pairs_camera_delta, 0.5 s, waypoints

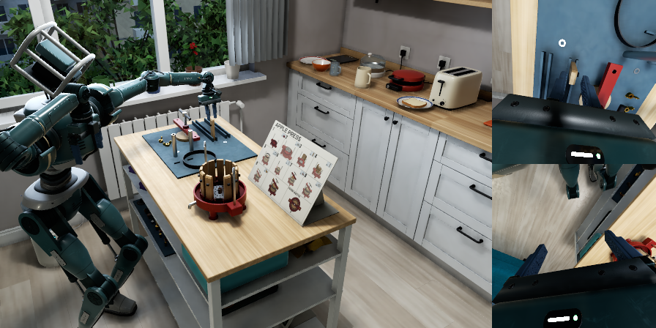R -528 -39 1383, 0 87 49, 26 -47 84, 110. L -183 -253 2188, 10 93 35, -86 26 -44, 28. Base. Camera 1000, -1 -87 -49

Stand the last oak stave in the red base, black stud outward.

R: position x=+0 y=+0 z=+0 | L: position x=+0 y=+24 z=+14 rotation rx=+0.0 ry=-0.2 rz=-0.1
